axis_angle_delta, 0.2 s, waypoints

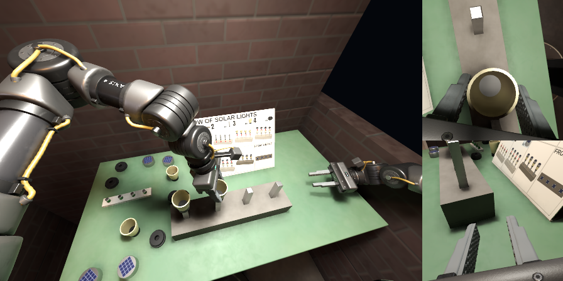R 451 -432 103, 9 94 -32, 99 -4 15, 35. L 354 -30 228, -7 -33 -94, -98 19 0, 54. Base. Camera 131 -2 663, 70 -1 -71, -2 -100 0

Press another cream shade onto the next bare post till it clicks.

left position: 0.0 0.0 -0.6; gripper: 4.5
base: 0.0 0.0 0.0
